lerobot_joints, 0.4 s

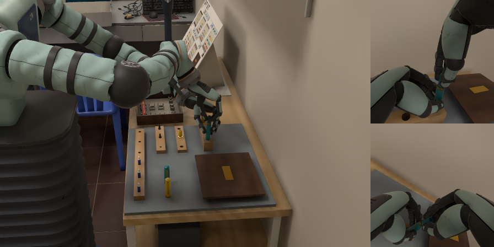R joints 78 32 -75 90 76 -105 131, 552 -60 109, -1 1 -100, 93 -36 -1, 2, tips 12 33 103, 20 48 104, 5 46 104. L joints 49 27 -55 83 43 -31 93, 552 -55 67, -1 -82 -58, -100 1 0, 7, tips 13 -30 104, 20 -50 105, 5 -49 105. Torso joints 285. Base. Camera 392 -1082 661, 8 87 -48, 100 -9 0
{"right_j1.pos": 78.0, "right_j2.pos": 32.4, "right_j3.pos": -75.1, "right_j4.pos": 90.0, "right_j5.pos": 75.7, "right_j6.pos": -105.3, "right_j7.pos": 130.6, "right_grip.pos": 2, "right_thumb_x.pos": 11.5, "right_thumb_y.pos": 33.0, "right_thumb_z.pos": 103.3, "right_index_x.pos": 19.8, "right_index_y.pos": 47.9, "right_index_z.pos": 104.5, "right_middle_x.pos": 4.9, "right_middle_y.pos": 46.4, "right_middle_z.pos": 104.0, "left_j1.pos": 48.9, "left_j2.pos": 26.8, "left_j3.pos": -55.4, "left_j4.pos": 82.8, "left_j5.pos": 42.9, "left_j6.pos": -30.8, "left_j7.pos": 92.7, "left_grip.pos": 8, "left_thumb_x.pos": 12.9, "left_thumb_y.pos": -30.2, "left_thumb_z.pos": 103.8, "left_index_x.pos": 20.0, "left_index_y.pos": -50.2, "left_index_z.pos": 104.9, "left_middle_x.pos": 5.1, "left_middle_y.pos": -48.5, "left_middle_z.pos": 105.2, "t1.pos": 285.3, "forward.pos": 0.0, "left.pos": 0.0, "turn_left.pos": 0.0}

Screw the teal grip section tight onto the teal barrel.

{"right_j1.pos": 81.1, "right_j2.pos": 25.6, "right_j3.pos": -76.6, "right_j4.pos": 81.1, "right_j5.pos": 88.0, "right_j6.pos": -121.2, "right_j7.pos": 154.7, "right_grip.pos": 0, "right_thumb_x.pos": 13.9, "right_thumb_y.pos": 39.7, "right_thumb_z.pos": 101.1, "right_index_x.pos": 18.7, "right_index_y.pos": 43.3, "right_index_z.pos": 102.7, "right_middle_x.pos": 5.4, "right_middle_y.pos": 44.6, "right_middle_z.pos": 102.4, "left_j1.pos": 48.8, "left_j2.pos": 26.7, "left_j3.pos": -55.3, "left_j4.pos": 83.0, "left_j5.pos": 42.7, "left_j6.pos": -30.9, "left_j7.pos": 92.8, "left_grip.pos": 0, "left_thumb_x.pos": 13.4, "left_thumb_y.pos": -38.2, "left_thumb_z.pos": 100.6, "left_index_x.pos": 19.3, "left_index_y.pos": -45.6, "left_index_z.pos": 103.5, "left_middle_x.pos": 4.8, "left_middle_y.pos": -43.1, "left_middle_z.pos": 103.1, "t1.pos": 285.3, "forward.pos": 0.0, "left.pos": 0.0, "turn_left.pos": 0.0}
